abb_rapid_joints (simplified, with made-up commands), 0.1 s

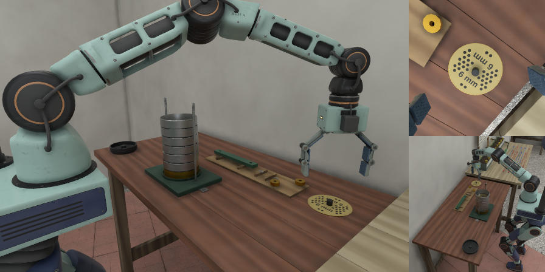R joints 11 59 -31 60 29 68 -90, 611 -286 90, 0 0 -100, 76 -65 0, 137. Torso joints 320. Base. Camera -24 -561 373, 59 76 -27, 79 -62 -2
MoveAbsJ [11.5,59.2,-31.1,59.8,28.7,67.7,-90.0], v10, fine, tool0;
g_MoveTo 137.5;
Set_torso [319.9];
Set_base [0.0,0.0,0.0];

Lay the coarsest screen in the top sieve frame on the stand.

MoveAbsJ [11.4,59.6,-30.8,60.7,28.9,66.4,-90.3], v60, fine, tool0;
g_MoveTo 98.0;
Set_base [0.1,0.2,0.0];
